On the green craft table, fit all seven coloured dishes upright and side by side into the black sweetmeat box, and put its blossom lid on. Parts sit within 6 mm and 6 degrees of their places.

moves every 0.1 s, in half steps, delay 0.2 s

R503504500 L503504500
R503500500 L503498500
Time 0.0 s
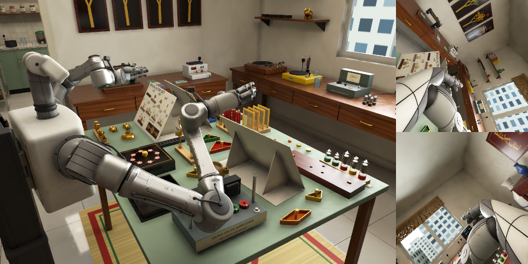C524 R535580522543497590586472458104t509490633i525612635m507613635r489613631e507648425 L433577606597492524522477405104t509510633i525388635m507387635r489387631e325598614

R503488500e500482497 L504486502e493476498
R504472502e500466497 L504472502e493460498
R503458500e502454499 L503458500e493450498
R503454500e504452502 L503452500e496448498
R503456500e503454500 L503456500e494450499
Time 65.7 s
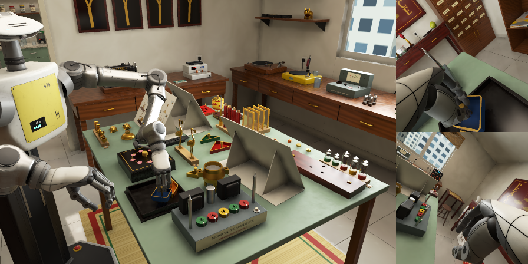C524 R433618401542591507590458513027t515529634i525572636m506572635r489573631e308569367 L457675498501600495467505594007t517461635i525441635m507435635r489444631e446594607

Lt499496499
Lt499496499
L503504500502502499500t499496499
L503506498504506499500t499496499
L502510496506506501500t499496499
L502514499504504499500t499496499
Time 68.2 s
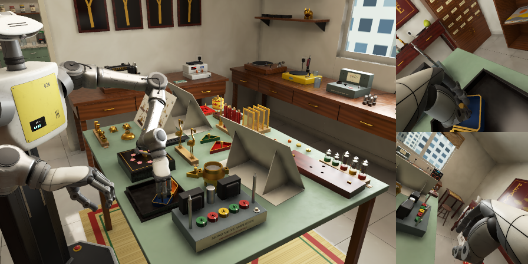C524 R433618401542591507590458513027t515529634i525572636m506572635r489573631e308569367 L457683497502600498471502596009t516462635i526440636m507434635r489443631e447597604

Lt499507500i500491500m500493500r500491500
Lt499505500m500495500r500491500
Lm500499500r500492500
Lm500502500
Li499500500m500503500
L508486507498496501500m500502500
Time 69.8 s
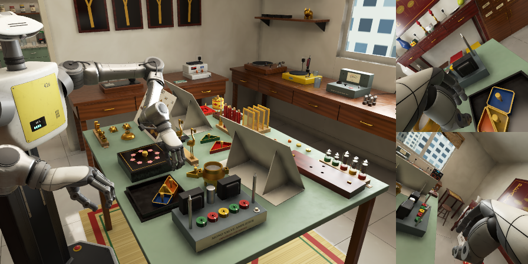C524 R433618401542591507590458513027t515529634i525572636m506572635r489573631e308568367 L470657516501600499434501575026t515470635i525428635m507428636r489427631e442580621

L540458558501462502500
L540462558501462502500
L538464559501462502500e490468513
L537466560501462502500e490466513
L535468561501464502500e488472514
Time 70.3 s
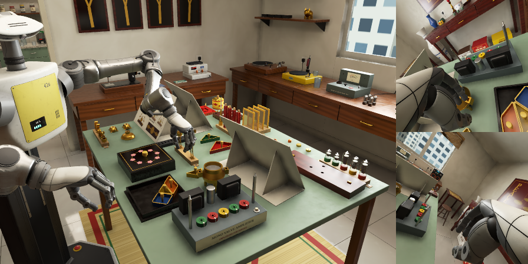C524 R433618401542591507590458513027t515529634i525572636m506572635r489573631e308569367 L479646530500600500414500552026t515470635i525428635m507428636r489427631e437572629

L535472561500464500500e488476514
L534476562500462500500
L533478565501462502500
L533480565501462502500
L531484566501462502500
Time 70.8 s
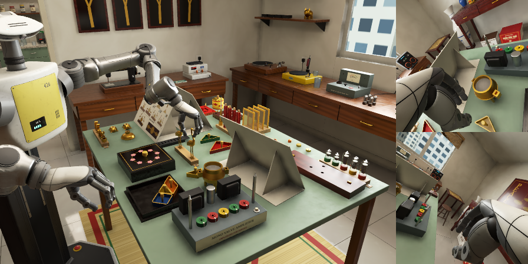C524 R433618401542591507590458513027t515529634i525572636m506572635r489573631e308569367 L488636547499600500401499516026t515470635i525428635m507428636r489427631e432565635

L529486566501464502500
L528490569501464502500
L527494570501462502500e492482506
L525500571501462502500
L525502571501462502500
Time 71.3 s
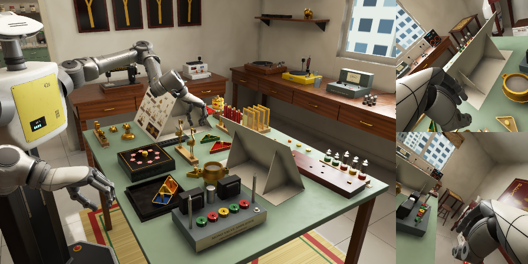C524 R433618401542591507590458513027t515529634i525572636m506572635r489573631e308569367 L495631565498600499402498481026t515470635i525428635m507428636r489427631e428562639

L525508571501464502500
L523512572500464500500
L523516572500462500500
L522520573500462500500
L521526569500462500500
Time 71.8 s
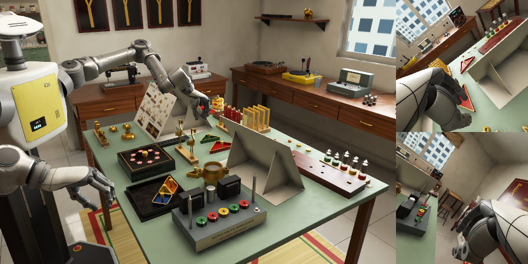C524 R433618401542591507590458513027t515529634i525572636m506572635r489573631e308569367 L501631584497600498414496449026t515470635i525428635m507428636r489427631e426561641

L521532569501462502500e503504498
L520536567500464503500
L518538569500464500500
L517542570500462500500
L515546568500462500500
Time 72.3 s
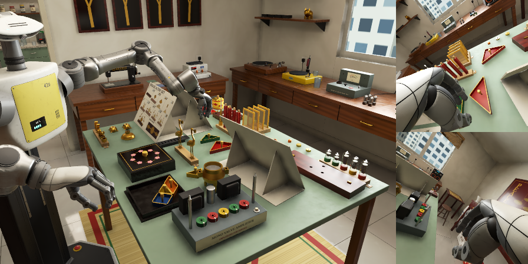C524 R433618401542591507590458513027t515529634i525572636m506572635r489573631e308569367 L506638602497600496437495422026t515470635i525428635m507428636r489427631e426563642

L516550565500462500500
L516556565500462500500
L516558565500462500500e512524489
L514560567500464500500e515522484
L515562568500464500500
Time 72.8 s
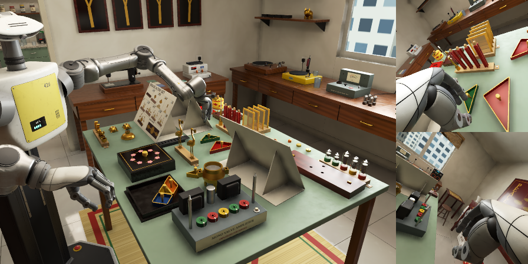C524 R433618401542591507590458513027t515529634i525572636m506572635r489573631e308569367 L509648618498600495465494407026t515470635i525428635m507428636r489427631e428570640

L515564568500462500500
L515566568499464498500
L514572567499466498500
L512568556500472500500
L510560540
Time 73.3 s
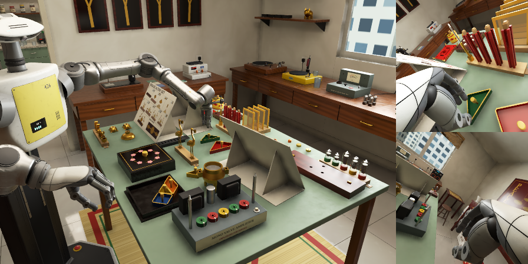C524 R433618401542591507590458513027t515529634i525572636m506572635r489573631e308569367 L512666638500600493502493400026t515470635i525428635m507428636r489427631e433580635

L508542524502496499500
L506522511
hold
hold
hold
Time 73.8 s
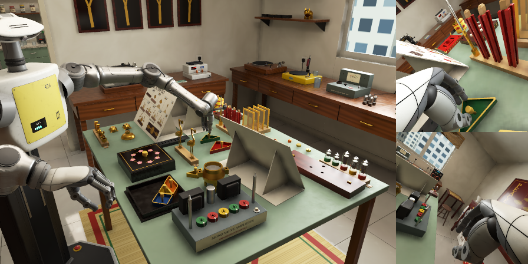C524 R433618401542591507590458513027t515529634i525572636m506572635r489573631e308569367 L514678647502600493515492401027t515470635i525428635m507428636r489427631e436590629

hold
hold
L506506501
hold
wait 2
L501520504501500502500
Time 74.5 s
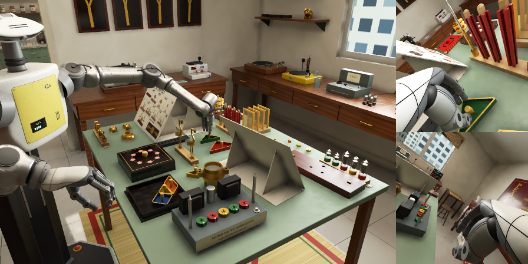C524 R433618401542591507590458513027t515529634i525572636m506572635r489573631e308569367 L514678647502600493514493401027t515470635i525428635m507428636r489427631e436591629

L500534507
L502538503500500503500
L506530501
L504518502
hold
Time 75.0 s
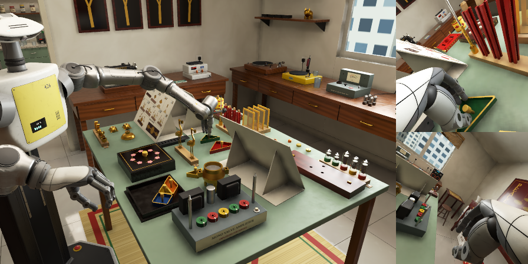C524 R433618401542591507590458513027t515529634i525572636m506572635r489573631e308569367 L513683647501600493515493401027t515470635i525428635m507428636r489427631e436594627

hold
Lt501497500i500502500m500502500r500502500
Lt501494500i500505500m500505500r500505500
Lt501494500i500505500m500505500
Lt501494500i500505500m500506500r500505500
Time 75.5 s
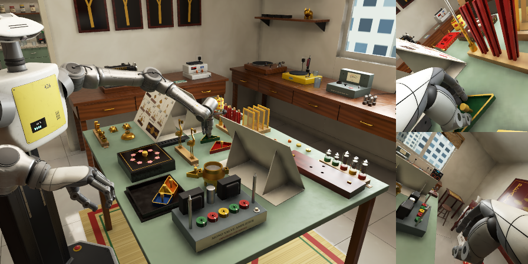C524 R433618401542591507590458513027t515529634i525572636m506572635r489573631e308569367 L513685647501600493515493401024t515469635i525429635m507429636r489428631e437596626

Lt501495500i500505500m500506500r500505500
Lt501495500i500505500m500506500r500505500
Lt501495500i500506500m500506500r500505500
Lt500498499i500502499m500501499r500506500
Lt501493498i499503499m500501499r500506500
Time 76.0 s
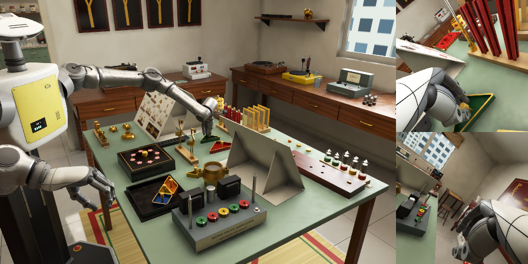C524 R433618401542591507590458513027t515529634i525572636m506572635r489573631e308569367 L513685647501600493515493401009t516462635i525436636m507437636r489436631e437596626

Lt501489496i499504498m500502498
L504502502t501487496i499506498m500504498
L504492502t501488496
L504478502t501490497r500501500
L503462500t500493498
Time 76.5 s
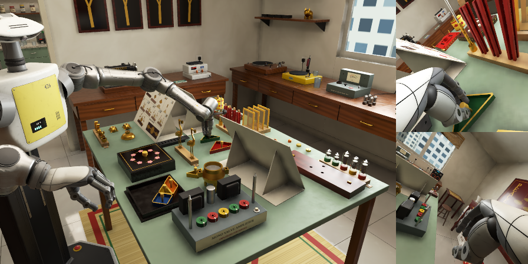C524 R433618401542591507590458513027t515529634i525572636m506572635r489573631e308569367 L513684647501600493515493401007t517460634i525437636m507437636r489443631e437595626

L504454502t500493498
L504470502t500493498
L504492502t500492498
hold
hold
